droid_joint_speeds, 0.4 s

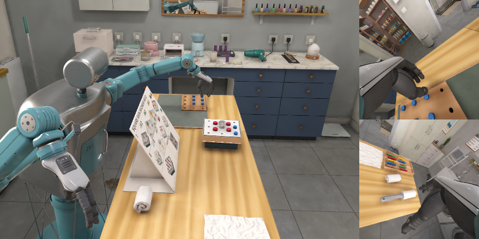R joints 145 84 -82 95 -106 105 -148, 465 -553 1073, 0 0 -100, 87 -50 0, 96, tips 15 -12 123, 21 106 124, 4 106 125. L joints 100 85 -64 80 75 -73 18, 546 621 925, 0 0 -100, -92 -40 0, 22, tips 15 -28 124, 24 -66 126, 6 -66 125. Torso joints 135. Base. Camera 836 -1047 1588, -23 87 -44, 97 26 1

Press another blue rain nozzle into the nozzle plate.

[0.00, 0.00, 0.00, 0.00, 0.00, 0.00, 0.00, 0.00, 0.000, 0.000, 0.000, 0.000, 0.000, 0.000, 0.000, 0.000, 0.000, -0.20, 0.16, -0.10, -0.06, 0.13, 0.31, -0.08, 0.76, 0.000, 0.000, 0.000, 0.000, 0.000, 0.000, 0.000, 0.000, 0.000, 0.000, 0.000, 0.000, 0.000]
